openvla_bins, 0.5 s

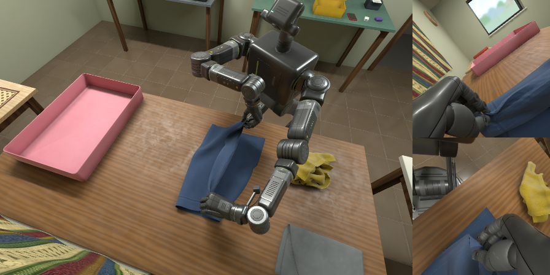R 183 -81 953, -46 45 77, 88 34 33, 0, tips 17 42 125, 23 58 126, 4 56 126, -13 51 122, -28 52 109. L 0 254 784, -47 30 83, 79 56 25, 0, tips 15 -38 124, 22 -51 126, 4 -47 124, -12 -47 122, -28 -49 109. Base. Camera 870, 2 -57 -82

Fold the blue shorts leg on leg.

130 129 128 131 120 123 0 128 128 128 128 128 128 128 128 128 128 128 128 128 128 128 128 128 128 127 128 132 0 128 128 128 128 128 128 128 128 128 128 128 128 128 128 128 128 128 128
